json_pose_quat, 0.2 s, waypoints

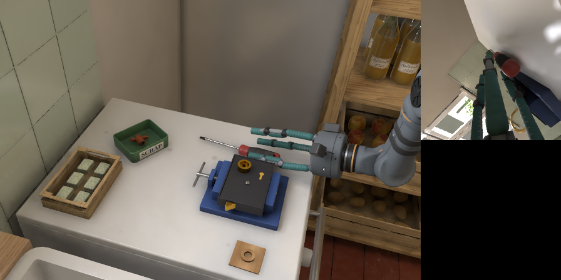R 474 -538 52, 97 -15 -20, -20 4 -98, 52. Camera 395 221 714, 19 -73 -66, -96 -28 4
{"arm": {"position": [0.474, -0.538, 0.052], "rotation": [0.413, -0.503, 0.590, -0.478], "gripper": 0.052}}

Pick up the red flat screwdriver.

{"arm": {"position": [0.486, -0.541, 0.039], "rotation": [0.410, -0.502, 0.592, -0.479]}}
